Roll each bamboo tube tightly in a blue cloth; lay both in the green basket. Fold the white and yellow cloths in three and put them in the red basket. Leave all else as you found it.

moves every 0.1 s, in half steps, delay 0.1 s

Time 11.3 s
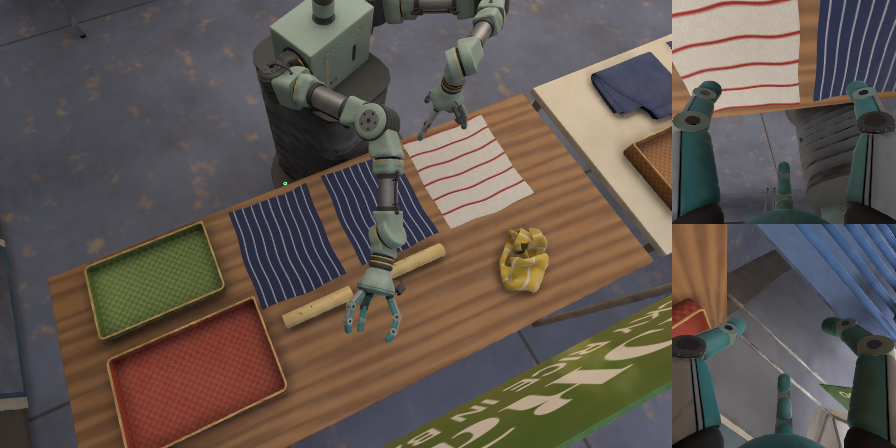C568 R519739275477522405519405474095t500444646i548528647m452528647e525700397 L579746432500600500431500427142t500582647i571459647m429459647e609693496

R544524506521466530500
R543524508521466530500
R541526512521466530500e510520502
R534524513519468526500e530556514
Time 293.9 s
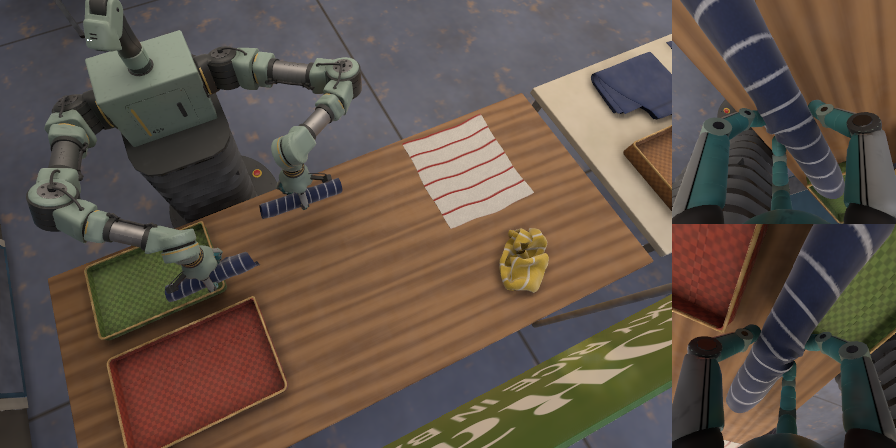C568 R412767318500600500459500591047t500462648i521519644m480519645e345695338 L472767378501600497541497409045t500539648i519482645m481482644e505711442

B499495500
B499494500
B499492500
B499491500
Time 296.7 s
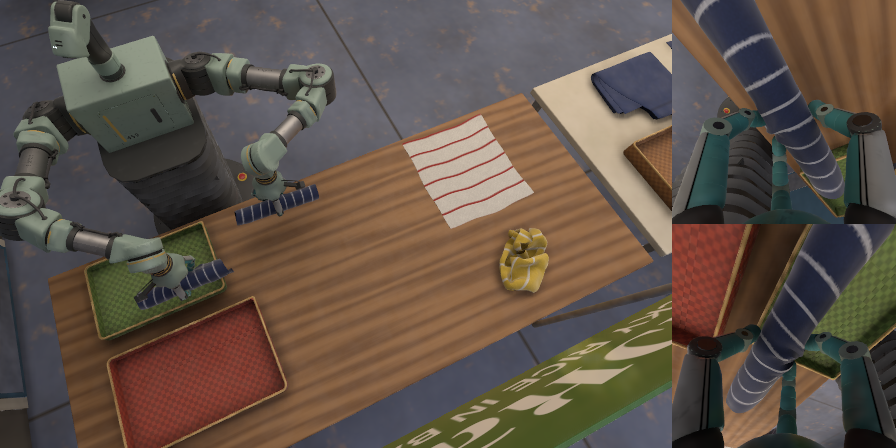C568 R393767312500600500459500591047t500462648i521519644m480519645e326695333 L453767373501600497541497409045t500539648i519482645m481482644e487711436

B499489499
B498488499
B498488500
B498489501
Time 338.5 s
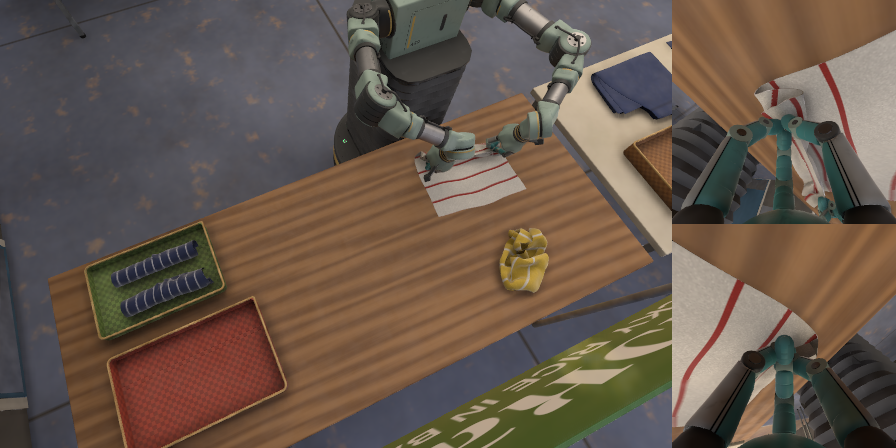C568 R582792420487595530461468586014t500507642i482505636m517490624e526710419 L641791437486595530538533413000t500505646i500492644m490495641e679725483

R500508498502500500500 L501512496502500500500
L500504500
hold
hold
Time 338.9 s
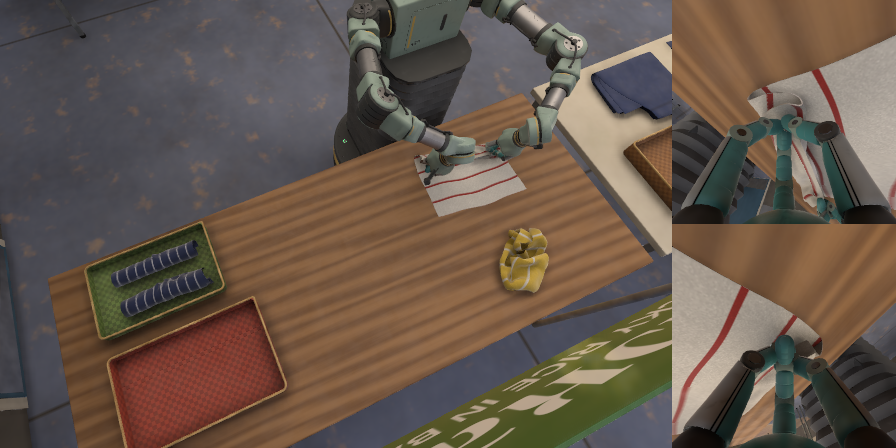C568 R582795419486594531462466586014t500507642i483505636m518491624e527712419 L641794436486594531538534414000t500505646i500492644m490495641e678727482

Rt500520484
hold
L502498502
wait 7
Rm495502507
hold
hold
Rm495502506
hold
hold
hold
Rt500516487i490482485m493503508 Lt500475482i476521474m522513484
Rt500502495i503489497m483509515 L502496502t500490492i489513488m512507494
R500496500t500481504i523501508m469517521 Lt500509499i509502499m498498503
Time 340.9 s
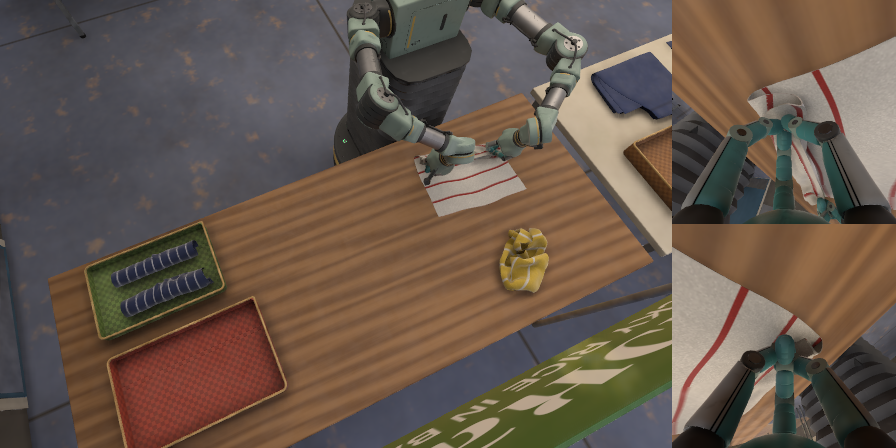C568 R582795419486594531462466586014t500507642i483505636m518490624e527712419 L641794436486594531538534414000t500505646i500492644m490495641e678727482

Rt500475505i533507511m464521523 Lt500516501i518496502m491494505
Rt500473504i536508510 Lt500516501i521494504m490493505
Rt500487501i520505504m476514513 Lt500510501i514495503m492495503
Rt500493502i508500501 Lt500503500i505498501m497498501
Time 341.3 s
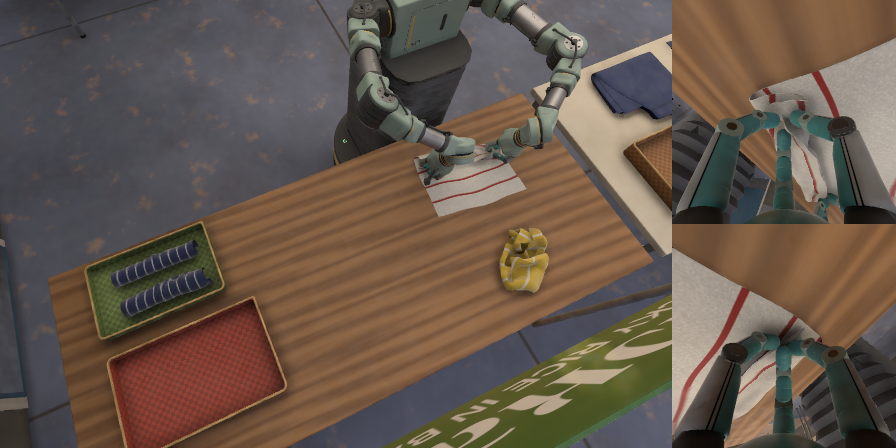C568 R582795419486594531462466586013t500482647i511511646m491505643e527712419 L642794436486594531538534414021t500519646i514491645m484491646e678727482

Rt500499500
Rt500501499 Li499500500
hold
hold
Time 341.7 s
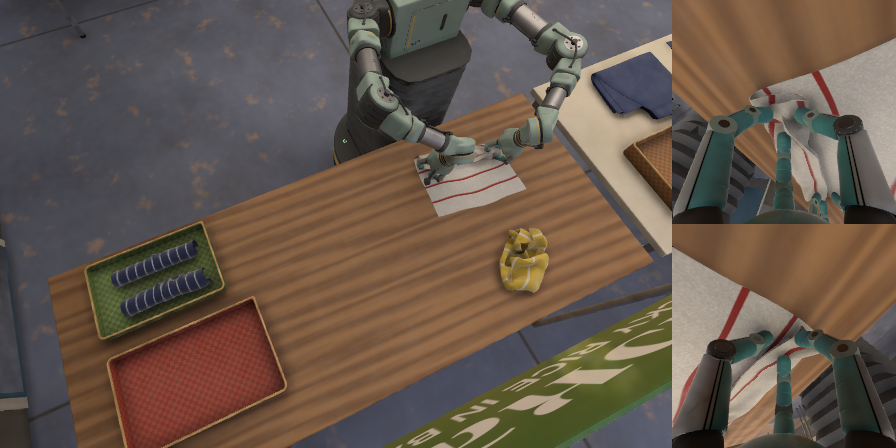C568 R582795419486594531462466586029t500477648i519511647m481511647e527712419 L642794436486594531538534414029t500523646i520489646m481489647e678727482

L500498502
R498496500
L500498500
R500494498
R500494498 L502498498
hold
R500496498 L502496498500498500500
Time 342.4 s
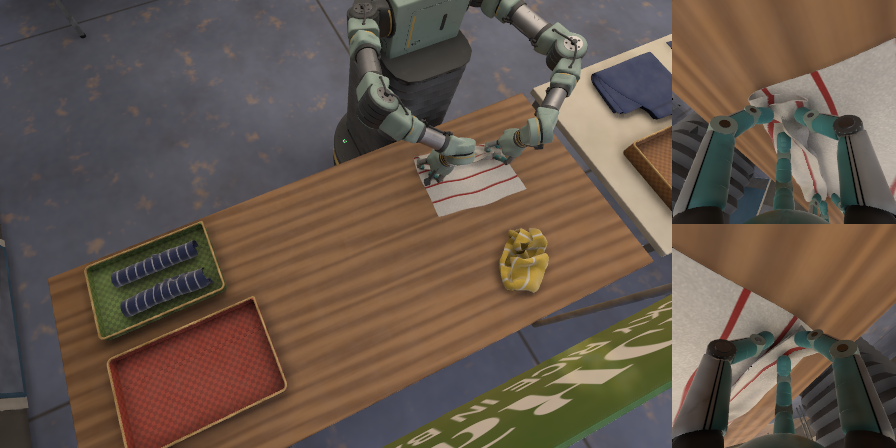C568 R582794419486594531462466586028t500478647i519511647m481511647e527712419 L642794435486594531538534414028t500523646i519489646m481489647e678727482

R500496498
R500496498 L500496500
R500496500
R500496500 L500498500
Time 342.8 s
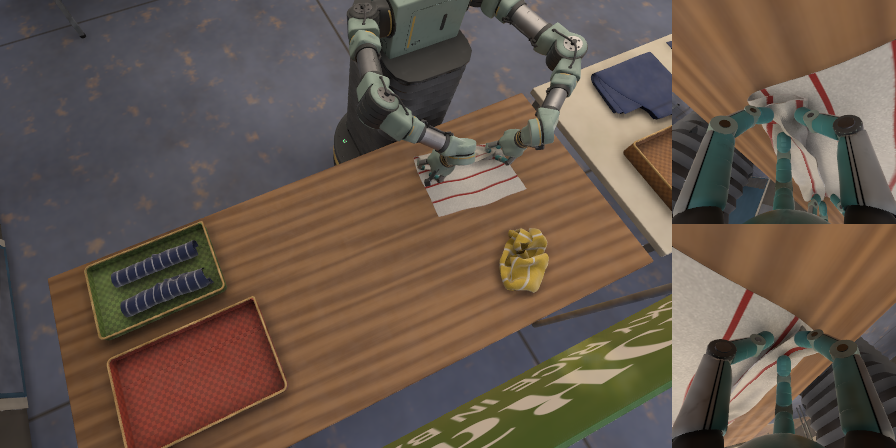C568 R582794418486594531462466586028t500478647i519511647m481511647e528712419 L642794435486594531539534414028t500523646i519489646m481489647e677726481

hold
hold
hold
R500488500498500500500 L502488500498500498500
R503480496494500499500 L503478496494500497500
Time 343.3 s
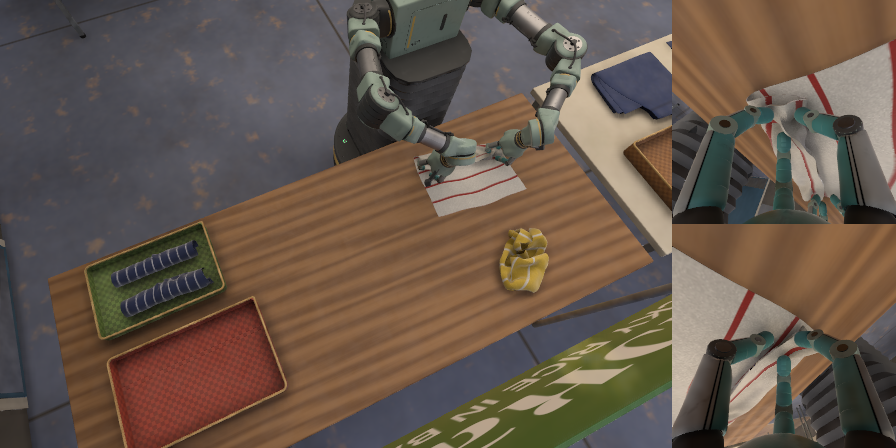C568 R582794418486594531462466586028t500478647i519511647m481511647e528712419 L642794435486594531539534414028t500523646i519489646m481489647e677726481

R503464494491500496500 L503464494489500494500
R503454493487500493500 L503454494485500493500
R501446496481500492500 L502446498481500490500
R498444500478500490500 L502444502480502490500
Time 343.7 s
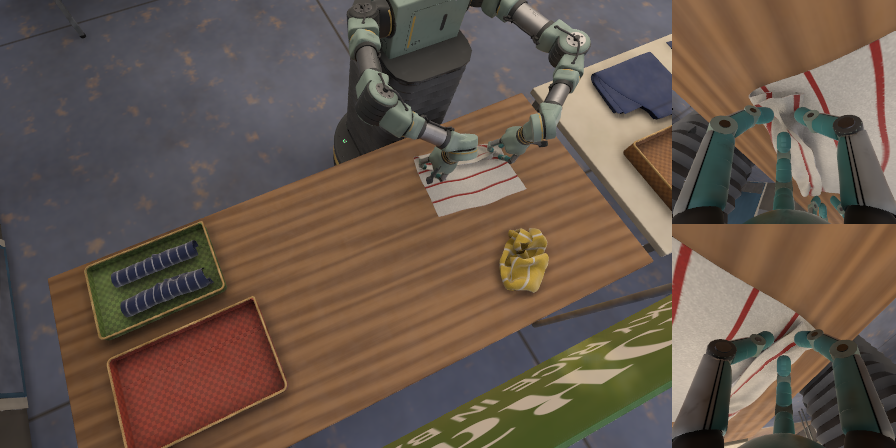C568 R583789416488596527461471587028t500478647i519511647m481511647e527709419 L643789433488596526540528413028t500523646i519489646m481489647e678724482

R496444501476500489500 L500444510476502489500
R493444503474500489500e463450513 L501444518474500489500
R487444502472500489500 L499444526472500489500
R485444503472500489500 L500446531474500487500
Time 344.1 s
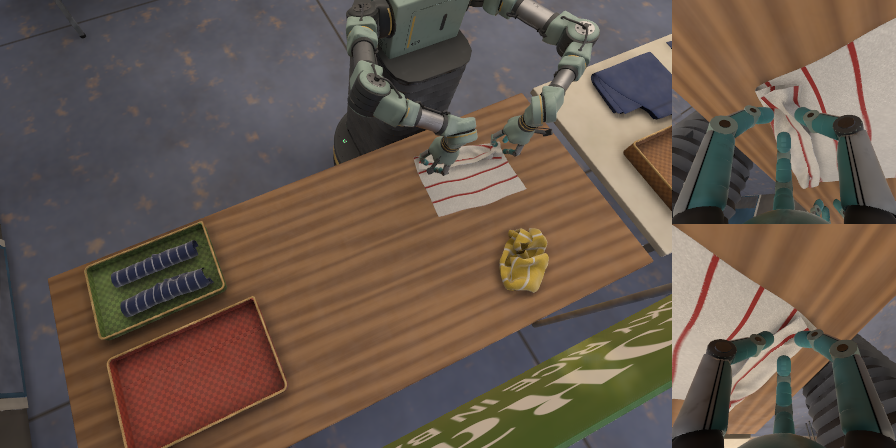C568 R582781416494599514460485590028t500478647i519511647m481511647e521702421 L643781434494599513540515410028t500523646i519489646m481489647e682718486

R485452503478500490500 L500456531478500490500
R489464504483500491500 L499466526483500493500
R493478503
hold
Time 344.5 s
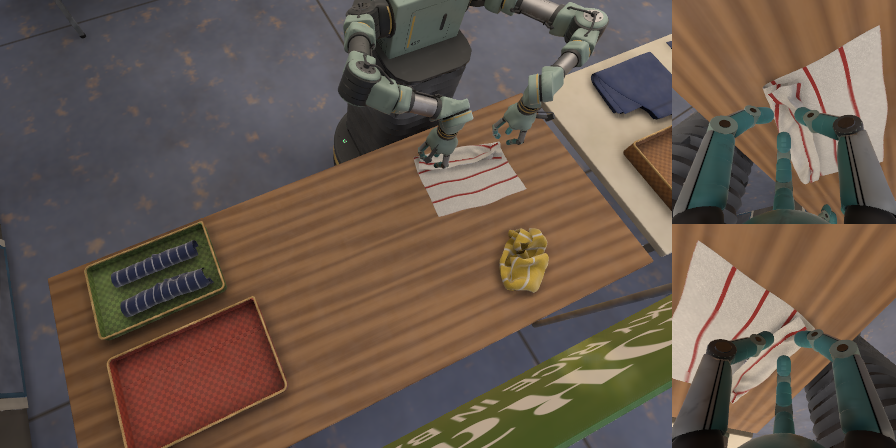C568 R580774416499600501459499591028t500478647i519511647m481511647e514695423 L644774438500600501541501409028t500523646i519489646m481489647e688714492

R498494502 L499494504498500500500
hold
hold
hold
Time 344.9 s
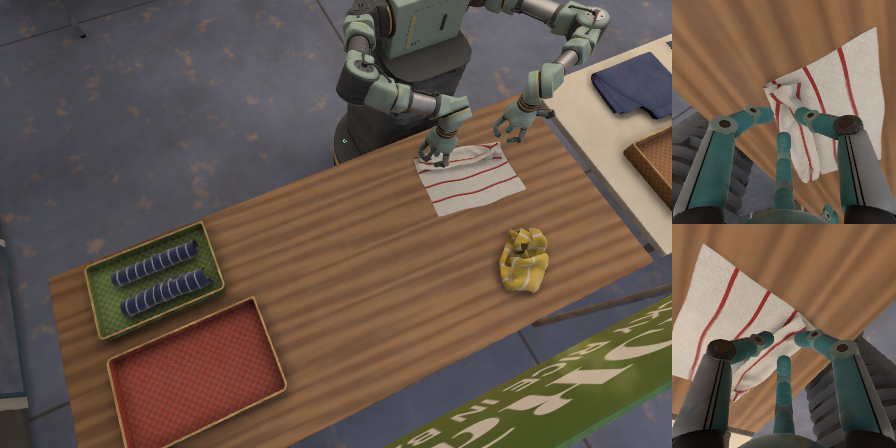C568 R580773415500600500459500591028t500478647i519511647m481511647e513694424 L644773439500600500541500409028t500523646i519489646m481489647e688713493

R501504492t500498500i501501500m498501500 L506502491500502500500t500501500i502499500m498499500
R506510481498502500500 L512510478
R511520465498504500500 L520518461500506500500
R514528458498508500500i501500500 L523526452500506500500t500501500
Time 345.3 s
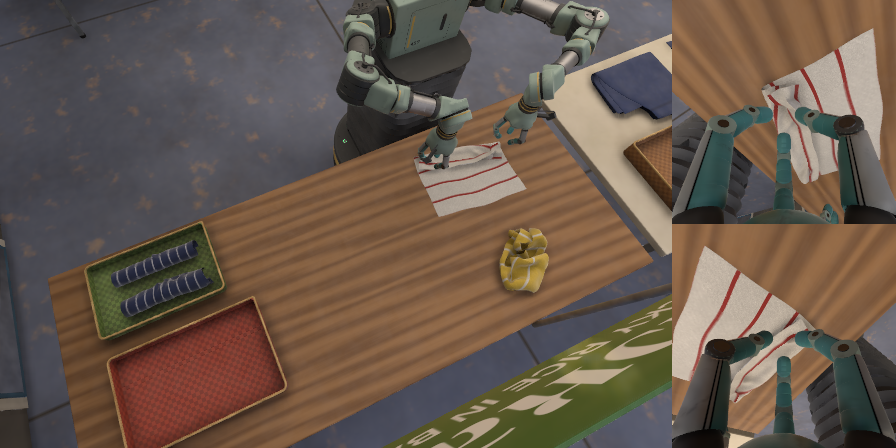C568 R580774415500600500459500591030t500477647i520512647m480511647e513695424 L644774437500600500540500408031t500523646i520488646m480488647e688713493

R514536456500510500500 L526532448500508500500
R514542458500510500500 L526540450500508500500
R513544464500510500500 L522544457500510500500
R510548471498508500500 L519548467498510500500
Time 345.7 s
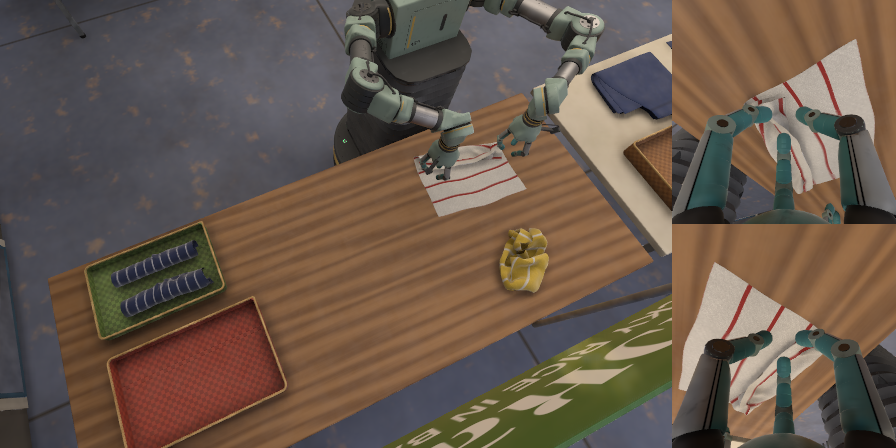C568 R583779408500600500464500593032t500476647i521512647m479512647e517699422 L648779429500600501537501407032t500524646i521488646m479488647e685716489

R506550481498508500500 L512550480498510500500
R502552490498506500500e518534491 L506554489
R501552496 L503552496
R500548500 L500552502500502500500
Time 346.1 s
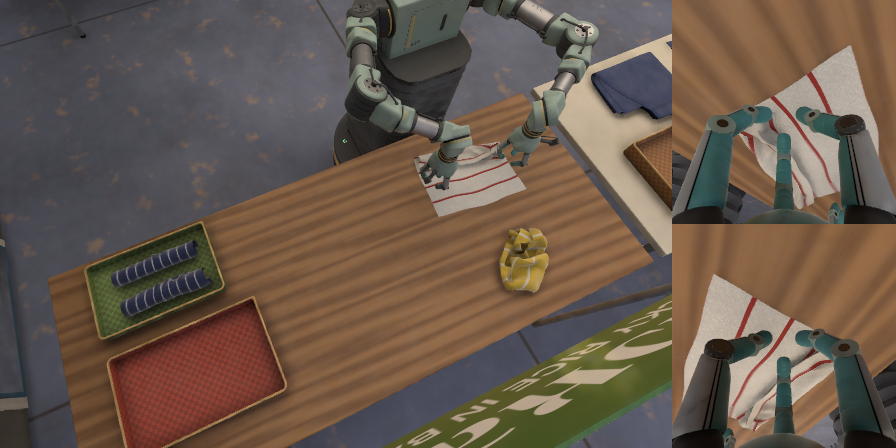C568 R584788403500600500468500595032t500476647i521512647m479512647e519705420 L651788425500600500532500405032t500524646i521488646m479488647e684721487

R500542502 L499544504
R500532502 L499536506
R499520504 L499520504
hold
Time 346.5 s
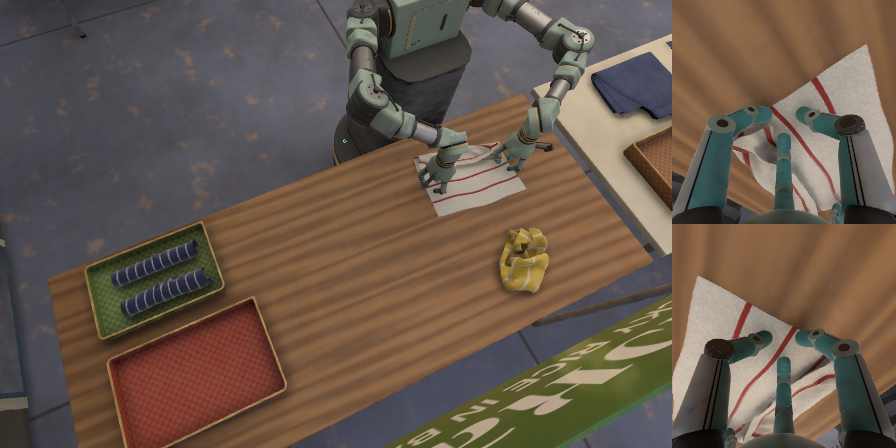C568 R584795403500600500468500595032t500476647i521512647m479512647e520709419 L651795425500600500531500405032t500524646i521488646m479488647e683725487

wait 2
R498498502
hold
L500500502
R500500502 L500502502
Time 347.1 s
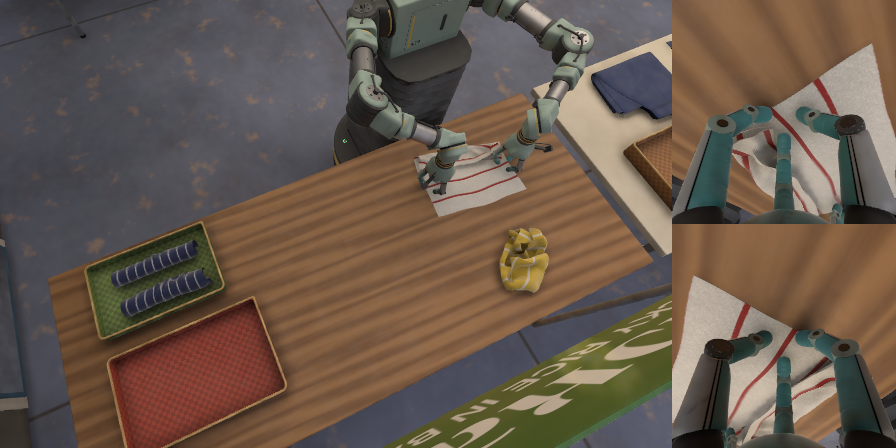C568 R584796403500600499468501595032t500476647i521512647m479512647e520710419 L651796425500600500531500405032t500524646i521488646m479488647e683726487

R500502502 L500504502
R500504502 L500504502
R500506502 L498504502
R500506502 L498506502
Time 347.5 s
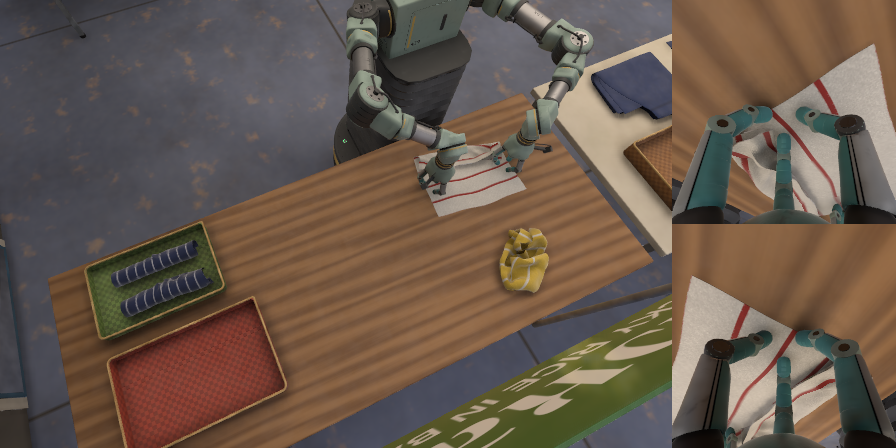C568 R584797403500600500468500595032t500476647i521512647m479512647e520711419 L651797425500600500531500405032t500524646i521488646m479488647e683727487

R500506502
L500504502
Rm500501500
R500504502 Li500500501
Rt500500499i501501500m499501500
Lt500500501
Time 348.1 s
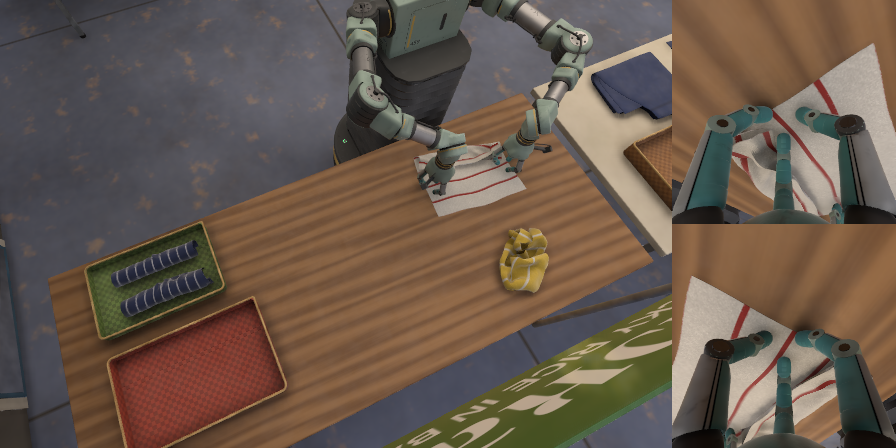C568 R584797403500600499468501595031t500476647i520512646m480512646e521711419 L651797425500600500531500405031t500524646i521488646m479488646e683727486

hold
Lm500501501
Rt500502499i497499499m503498499 L499504504t500496500i497502500m503503500
Rt500508497i490494496m510494496 Lt500495500i496502500m504503500
Rt500513495i483490492m517490492 Lt500494500i496502500m505503500
Rt500514494i482490490m518490490 L499502504t500495500i496502500m505502500
Rt500511496i487493493m513492493 Lt500495500i496502500m504502500
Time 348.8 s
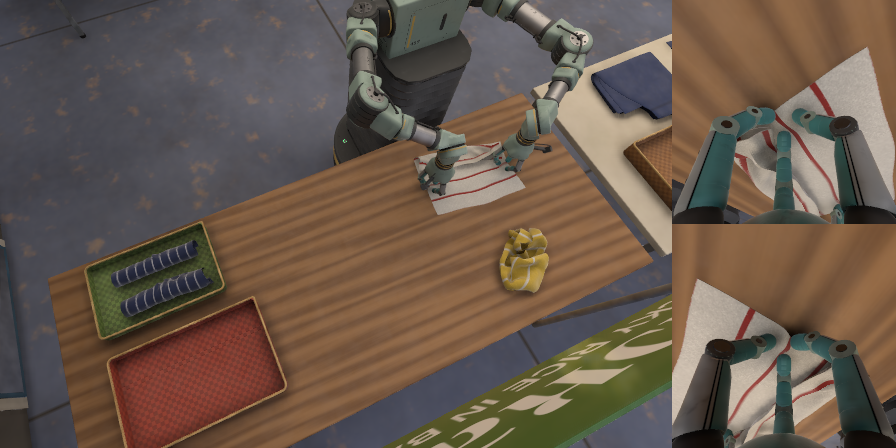C568 R584798403500600500468500595013t500484643i512507642m488507643e521711419 L650797425500600500531500405022t500518647i517490646m483490647e683727487

R500500502i489495495m512495494 Lt500495500i496502500m505503500
Rt500507498i489494495m512495494 Lt500495500i496502500m505503500
R498502500t500508497m513494493 L502504502500500498500t500495500i496503500m506503499
Ri488493493m513494493 Lt500495500i496503500m502500499
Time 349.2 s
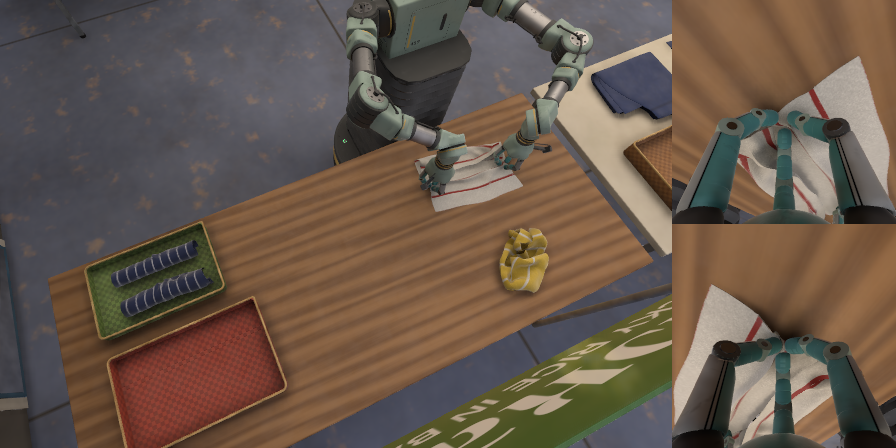C568 R584798403500600499468501595005t500489642i509505642m491504642e521711419 L650797425500600500531500405013t500512647i513492647m485493647e683727487

R498502500t500509496i487492492 Lt500495500i496503500
Rm513494493 Lt500495500i496503500
Rt500509496 L502502502t500494500i496503500
R498504502m513493492 Lt500494500i496503500
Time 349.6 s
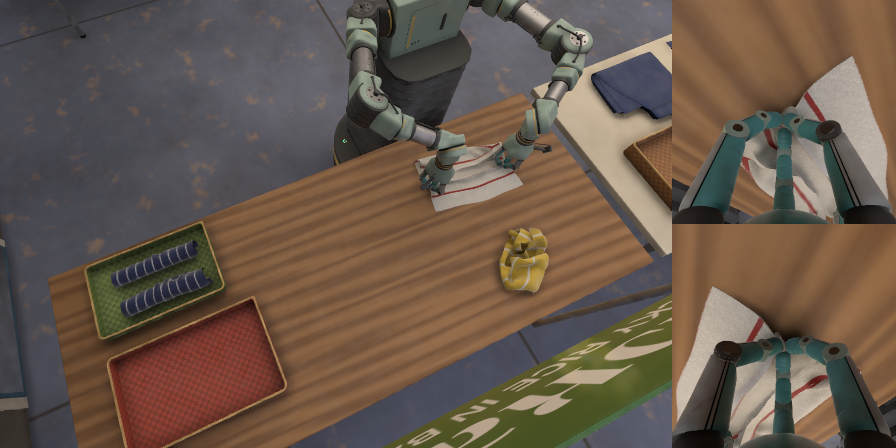C568 R584798403500600499468501595004t500489642i508506643m492504642e521712419 L650797425500600500531500405006t500507647i509494647m486492647e683727486

Ri487491491 L499504504t500500499i495504499
R500502502t500509496m513493492 Li495504499
Li495504499
Lt500498499i498502499
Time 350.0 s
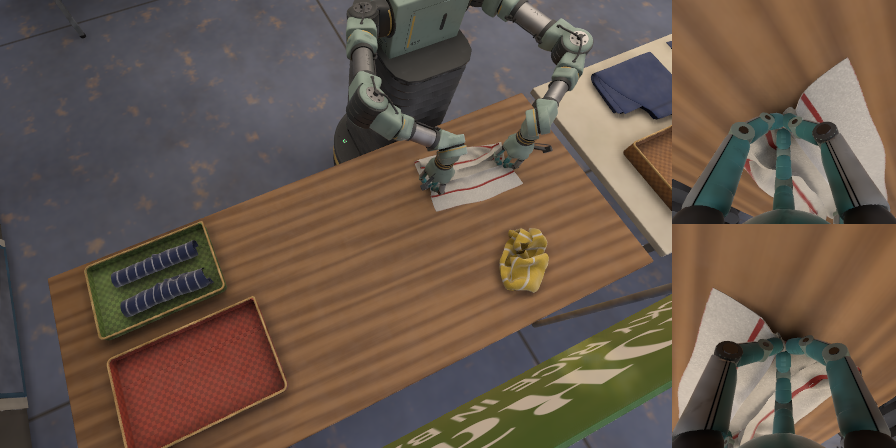C568 R584798403500600499468501595003t500490643i508506643m492504642e521712419 L650797425500600500531500405003t500506647i505496647m486491647e683727486

R498504502 Lt500491496i491506494m510505495
L500502502t500484492i484510488m518510490
R498502502m514493492 Lt500481489i479513483m522512486
L499504504
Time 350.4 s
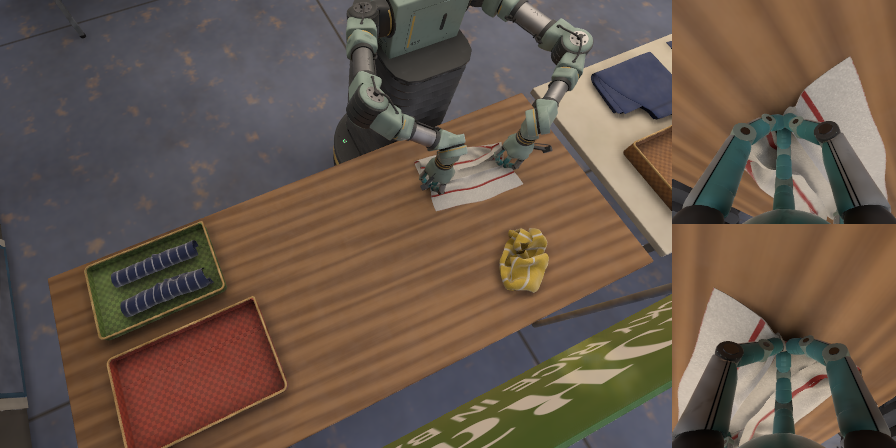C568 R584798403500600499468501595003t500490643i508507643m492504642e521712419 L650797425500600500531500405001t500506647i503496647m488493646e683727486

hold
Rt500509496i486490491
hold
Rt500510495 L502502502
Rm514492491
L502504502
hold
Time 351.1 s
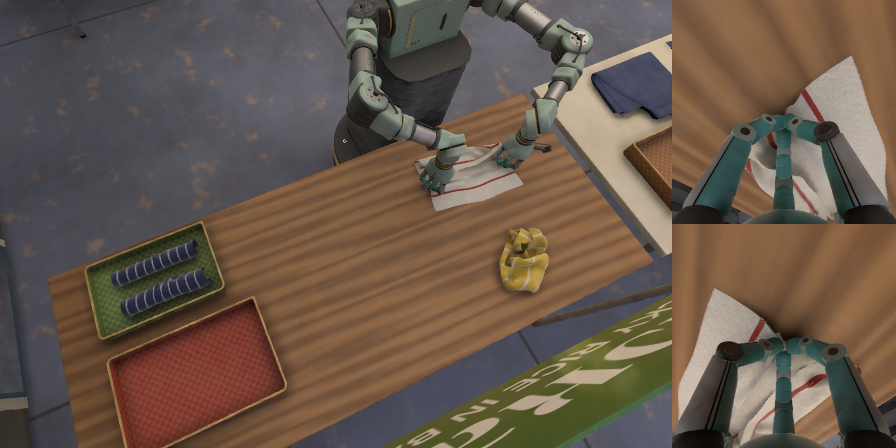C568 R584798403500600499468501595003t500490643i508507644m492504643e521712419 L650797425500600500531500405000t500506647i503496646m488493646e683727486

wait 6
R498498502 L499498504
R500492502 L499494504
R499484504 L499486504
R499474504 L499476504
R499468506i486489490 L497470504
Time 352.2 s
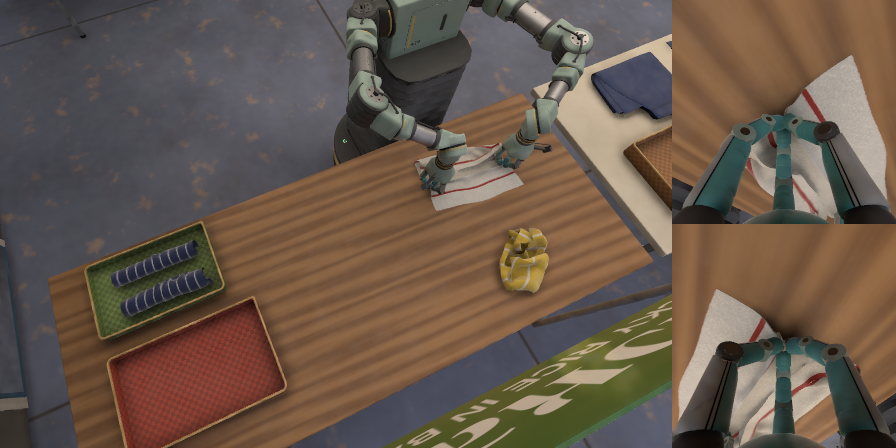C568 R584797403500600500468500595003t500490643i507507644m492503643e521711419 L650796425500600500531500405000t500506647i503496646m488493646e683727486

R499464506t500510495 L497466504
R501466506m514493491 L497468504
R501466504502500502500 L497468504
R501466504 L497468504
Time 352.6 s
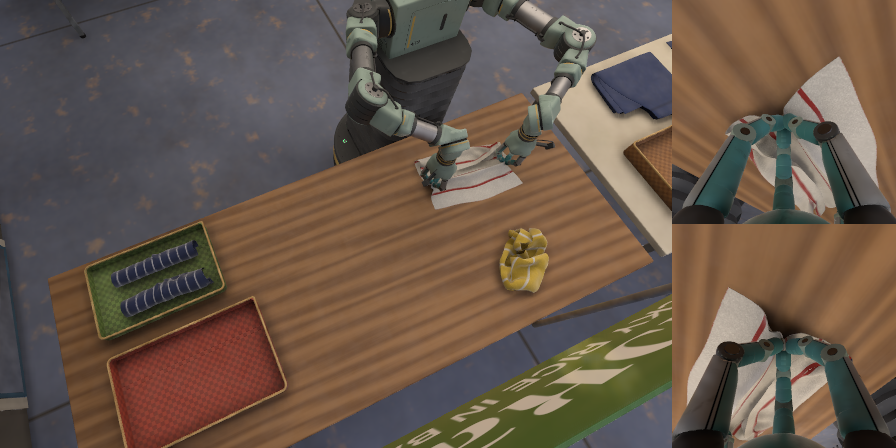C568 R584792404500600499468501595002t500490643i507506644m493504643e520708419 L650791425501600500531500405000t500506647i503496646m488493646e683724487

R501468504t500511495 L495470503500500502500
R501472504500502500500m515492491 L497474504
R501478504 L497478504
Ri485489489
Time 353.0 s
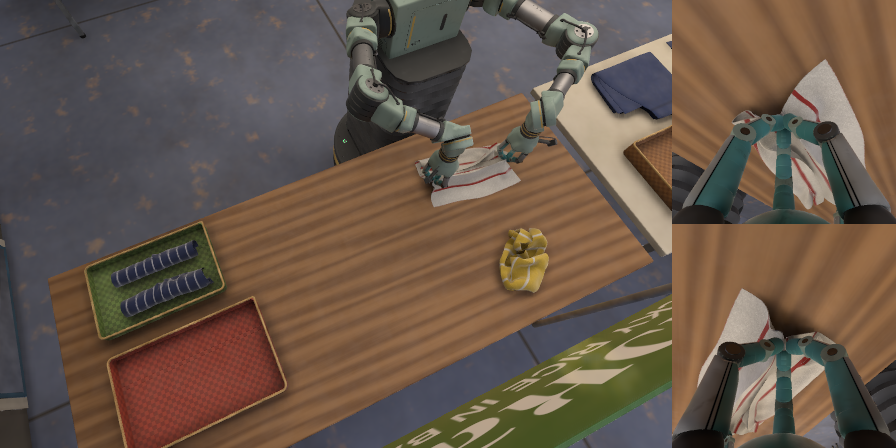C568 R584788404499600500469500595002t500491643i507507644m493504643e520705420 L650788425500600500531500405000t500506647i503496646m488493646e684721487

R500492502t500511494
Rm515491489
R500496502
hold
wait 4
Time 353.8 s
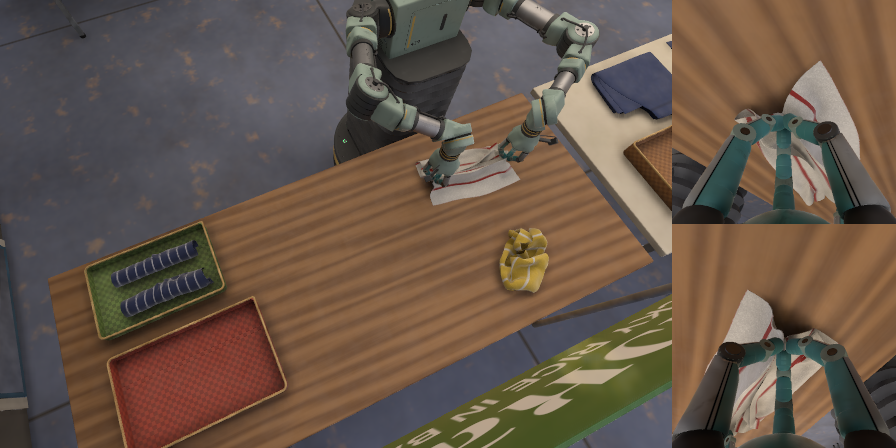C568 R585786404499600500469500595002t500491644i507507644m493504643e520704420 L650786425500600500531500405000t500506647i503496646m488493646e684720487

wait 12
R498488502 L498488502
R498480502500498500500 L497480504
R496466501 L495466505500498500500
R496458499500496500500 L495458507
R494450499 L492450509500496500500
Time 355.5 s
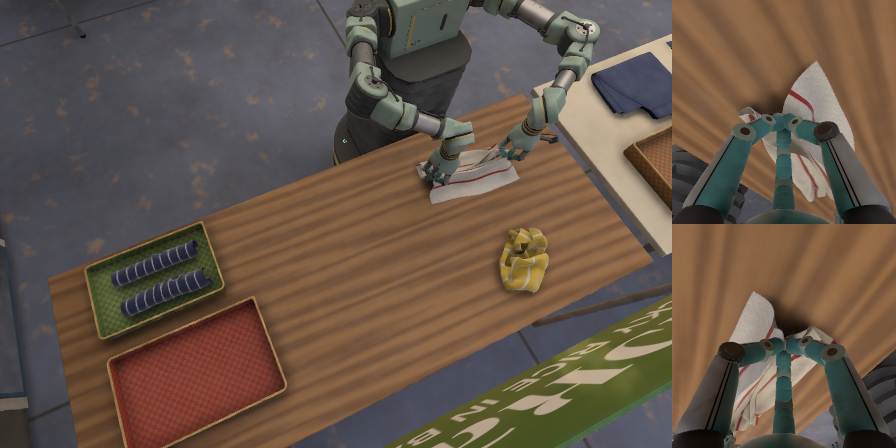C568 R584784404499600500469500595002t500491644i507507644m493504643e519703421 L649784425500600500531500405000t500506647i503496646m489493646e684719487

R494448499500496500500 L492446509
R492444499500496500500 L490446508500496500500
R492444499500496500500 L491444506
R490442498500496500500e496472509 L491444506500496498500
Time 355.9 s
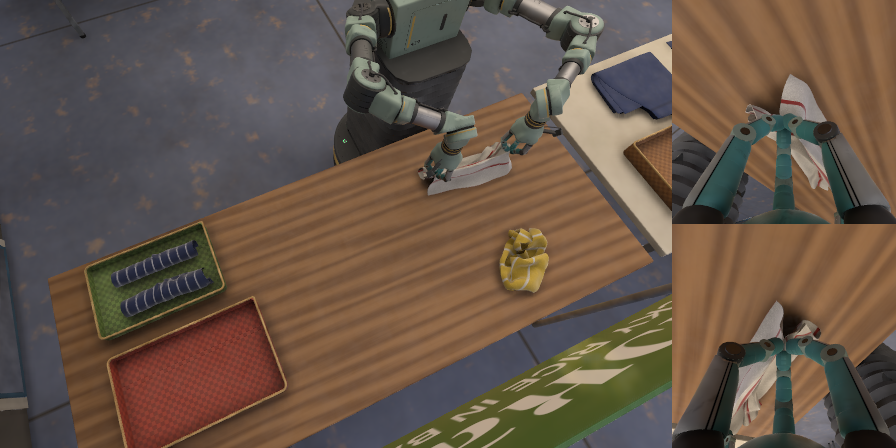C568 R583776404500600500467500594002t500491644i507507644m493504643e518699422 L648776426500600500533500406000t500506647i503496646m489493646e684714488

R493442497e496470511 L491442506500496498500
R491442496500496500500e496470511 L491442506
R491442496 L491442504500496500500
R491444496500496500500 L489444502
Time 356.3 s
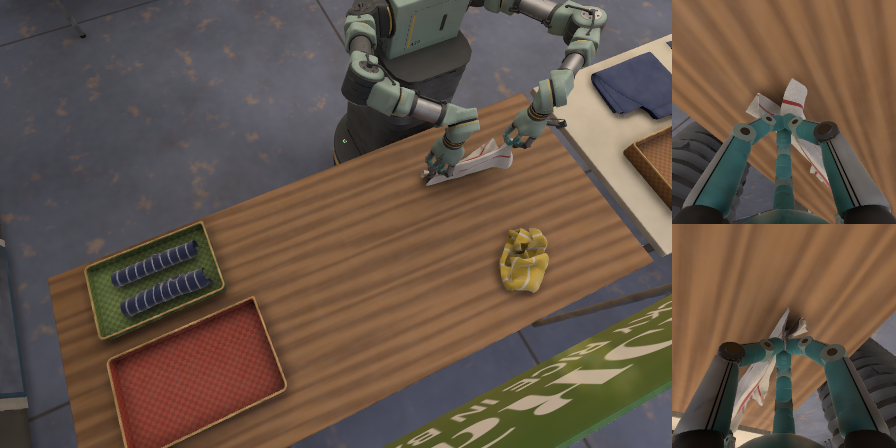C568 R582767403500600500465500594002t500491644i507507644m493504644e516694423 L647767427501600500535500406000t500506647i503496646m489493646e682709488

R491444496 L489444502
R491444496 L489446502500498500500
R491444496500498500500 L489444502500498500500
R489444496500498500500 L489444502500496500500
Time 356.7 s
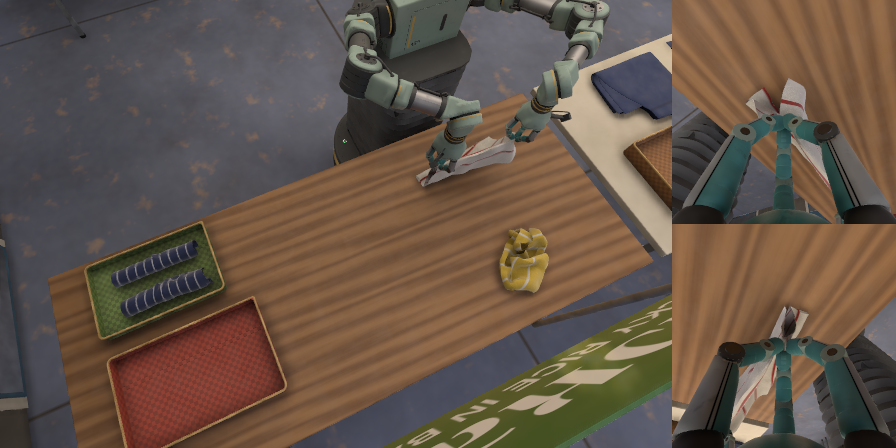C568 R581759402500600500463500593002t500491644i507507644m493504644e515690425 L645759427500600500536500407000t500506647i503496646m489493646e681703488

R489444496 L488444500
R489444496500498500500 L488444500
R489444494500498500500 L486444499500498500500
R489444492500496500500 L486444499500498500500
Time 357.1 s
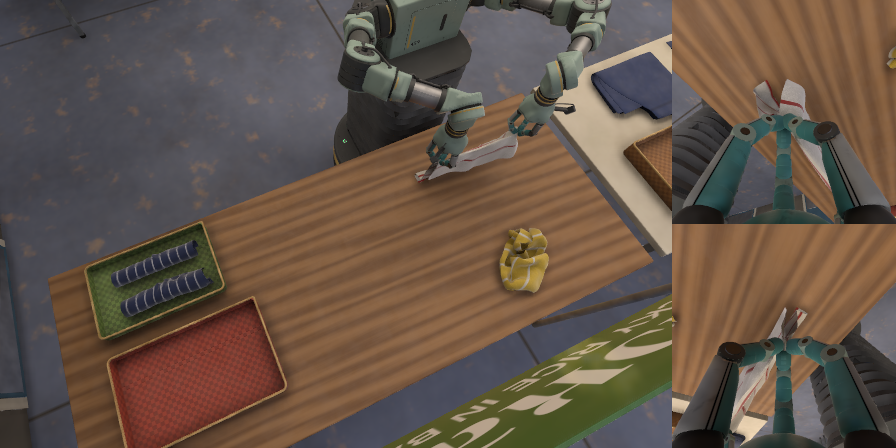C568 R579750401500600500462500593002t500491644i507507644m493504644e514686427 L643750427500600500538500407000t500506647i503496646m489493646e679698488

R489444492e506476511 L486444499
R489444492 L486446499500498500500
R489444494500498500500 L486444497
R487444493 L484446497500496500500
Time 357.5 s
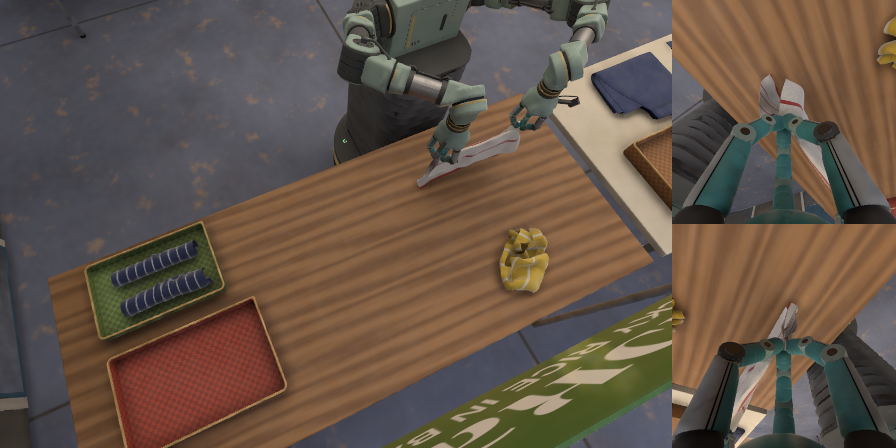C568 R578742399500600500461500592002t500491644i507507644m493504644e513682429 L641742426500600500539500408000t500506647i503496646m489493646e675692488

R487446493500498500500 L484444497
R487448491 L484450497
R489454492 L486454497
R491462494500498502500 L490462498500498500500
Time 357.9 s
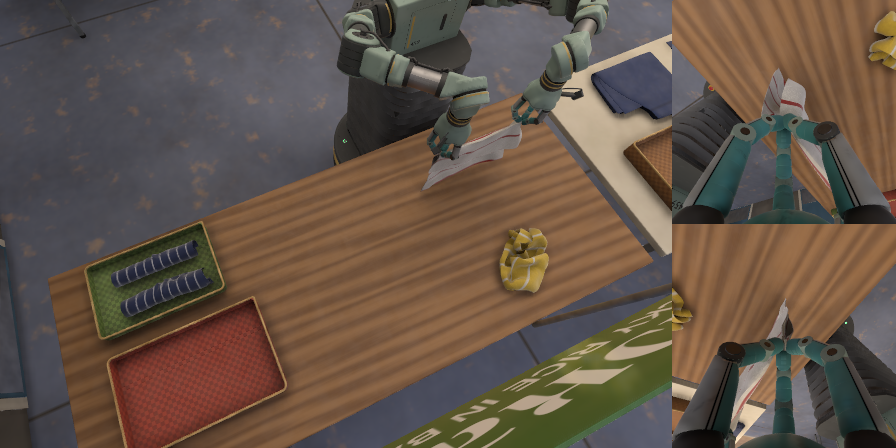C568 R576734397500600500460500592002t500491644i507507644m493504644e513679431 L639734425500600500540500408000t500506647i503496646m489493646e671687487

R493470497 L492470500
R496480499 L494480501
hold
hold
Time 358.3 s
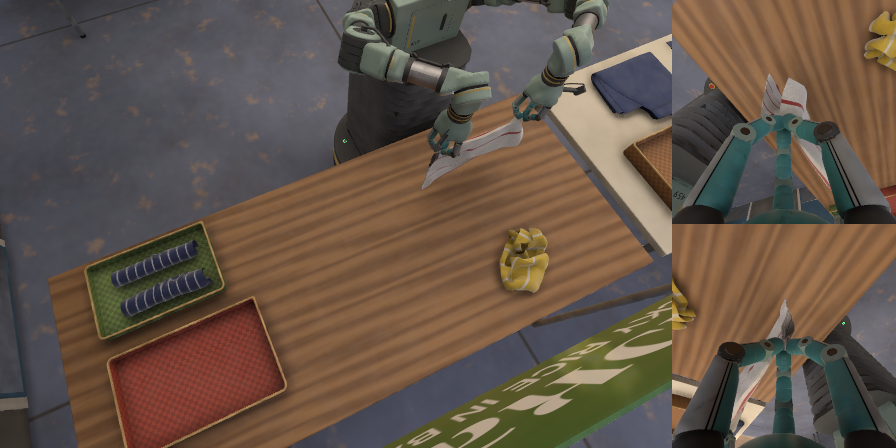C568 R574730396500600500459500591002t500491644i507507644m493504644e514677432 L637730425500600500541500409000t500506647i503496646m489493646e668684487

hold
hold
hold
hold
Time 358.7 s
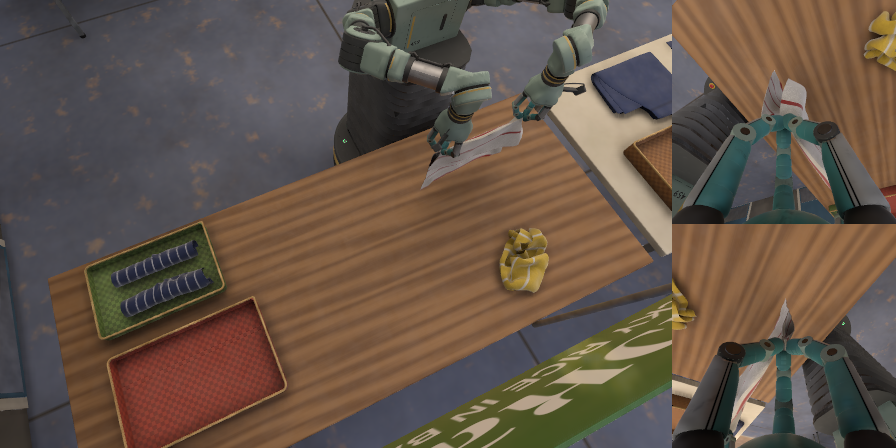C568 R574730396499600500459499591002t500491644i507507644m493504644e514677432 L637730424500600500541500409000t500506647i503496646m489493646e668684487

R501498504
hold
hold
R501496504
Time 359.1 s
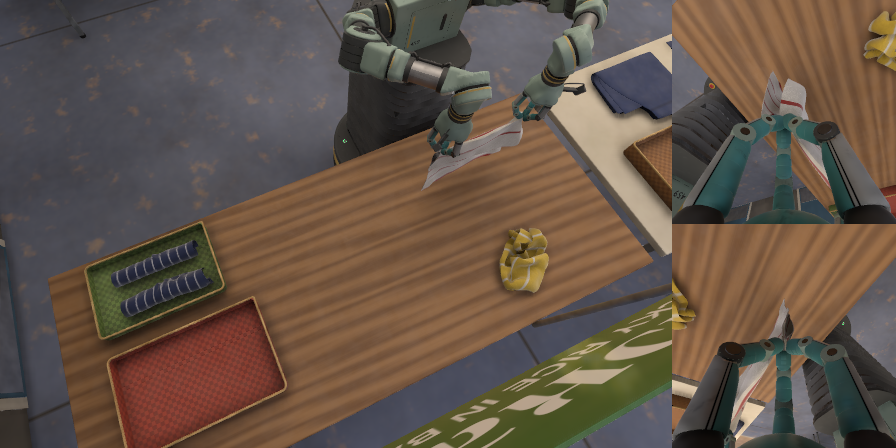C568 R575730396499600500459499591002t500491644i507507644m493504644e514677432 L637730424500600500541500409000t500506647i503496646m489493646e668684487

hold
hold
hold
hold
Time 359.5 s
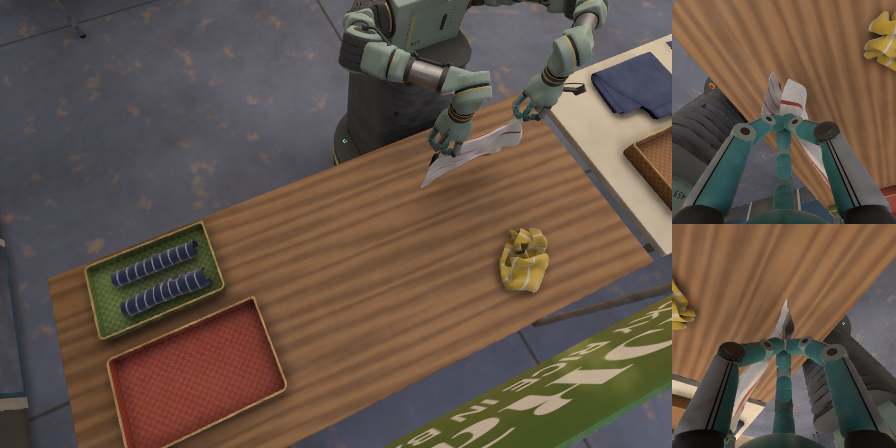C568 R575730397499600500459499591002t500491644i507507644m493504644e514676432 L637730424500600500541500409000t500506647i503496646m489493646e668684487

hold
hold
hold
R499504504 L501504504
R499510504498500498500 L501510504
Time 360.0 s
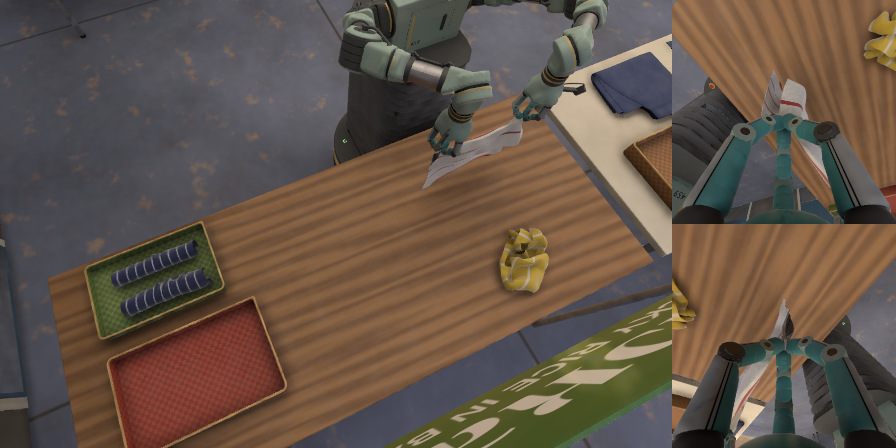C568 R575730397499600500459499591002t500491644i507507644m493504644e514676432 L637730424500600500541500409000t500506647i503496646m489493646e668684487

R499520504 L501518504
R497524504 L499524504
R497528506 L499528506
R497530506 L499530508498500502500
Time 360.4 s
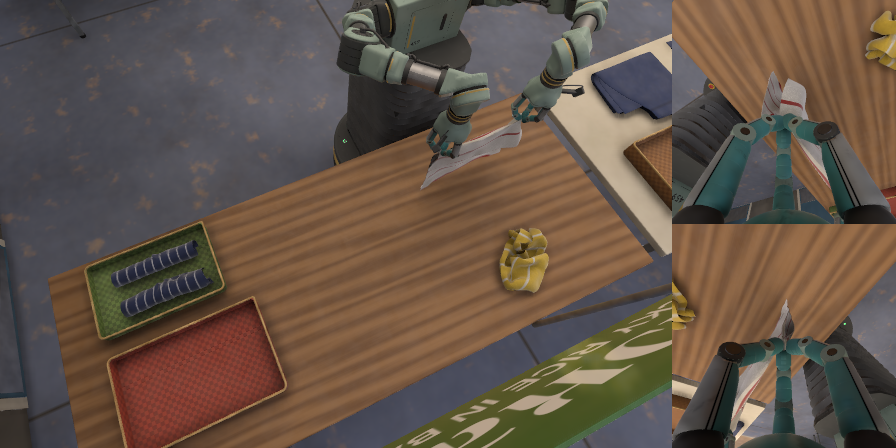C568 R575732397500600500459500591002t500491644i507507644m493504644e513678431 L637732425500600500541500409000t500506647i503496646m489493646e669685487

R496530509e495514493 L498530512
R495528513500498500500 L495528515
R492524519 L494526519
R490522522 L492524523
